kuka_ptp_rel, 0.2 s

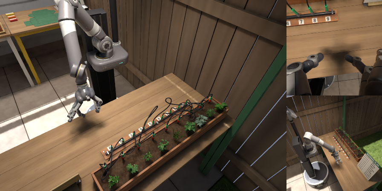R joints 83 27 48 126 -31 23 71, 475 -276 975, 34 -2 -94, -7 -100 0, 64, tips 0 -45 170, 30 125 157, 0 43 172, -30 123 159. Torso joints 800. Base. Camera 1258 -405 1873, -59 39 -70, 52 85 4

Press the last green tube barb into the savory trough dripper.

END
